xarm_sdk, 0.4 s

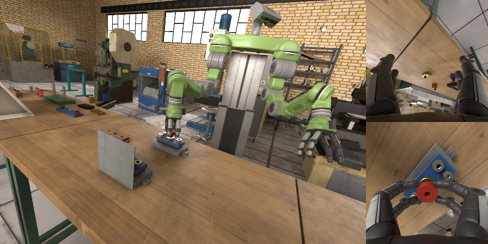R 571 -306 71, 0 0 -100, -88 -47 0, 30, tips 18 -23 131, 18 23 131, -18 24 131, -18 -24 130. L 589 290 130, 46 9 -88, -41 90 -13, 126, tips 18 75 147, 18 -75 147, -18 -74 147, -18 74 146. Base. Camera 1269 -90 375, -93 -22 -30, -27 95 13
right.set_servo_cartesian([570.6, -306.2, 71.5, 179.7, 0.0, -61.7])
right.set_gripper_position(204)
right.move_thumb(18.5, -23.0, 131.0)
right.move_index(18.4, 23.3, 130.9)
right.move_middle(-18.4, 23.6, 130.7)
right.move_ring(-18.4, -23.8, 130.4)
left.set_servo_cartesian([589.2, 290.4, 130.2, -171.7, 26.9, -151.7])
left.set_gripper_position(850)
left.move_thumb(18.4, 74.6, 147.0)
left.move_index(18.4, -74.5, 146.9)
left.move_middle(-18.4, -73.5, 146.8)
left.move_ring(-18.4, 74.2, 146.5)
base.move(0.0, 0.0, 0.0)

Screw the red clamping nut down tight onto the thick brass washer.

right.set_servo_cartesian([570.0, -306.5, 71.0, 179.9, -0.3, -11.0])
right.set_gripper_position(166)
right.move_thumb(18.5, -19.0, 131.0)
right.move_index(18.4, 18.3, 130.9)
right.move_middle(-18.4, 18.5, 130.7)
right.move_ring(-18.4, -18.8, 130.4)
left.set_servo_cartesian([589.3, 290.3, 130.2, -171.7, 26.9, -151.6])
left.move_thumb(18.4, 74.5, 147.1)
left.move_index(18.4, -74.4, 147.0)
left.move_middle(-18.4, -72.6, 146.9)
base.move(0.0, -0.2, 0.0)
